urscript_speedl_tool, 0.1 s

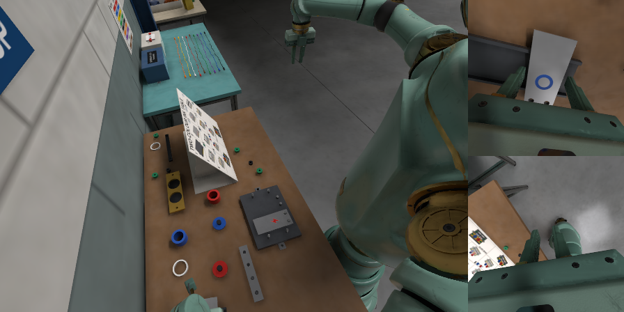R 232 485 948, 0 100 0, 100 0 6, 23. L -149 778 36, 0 100 0, 99 0 13, 72. Base. Camera 806, -7 76 65, 100 10 0

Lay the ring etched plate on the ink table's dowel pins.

speedl(in_tool([0.000, 0.000, 0.000, 0.00, 0.00, 0.00]), a=5) # right
rq_move(201) # right
speedl(in_tool([0.000, 0.000, 0.000, 0.00, 0.00, 0.00]), a=5) # left
rq_move(182) # left
set_base([0.000, 0.000, 0.00])
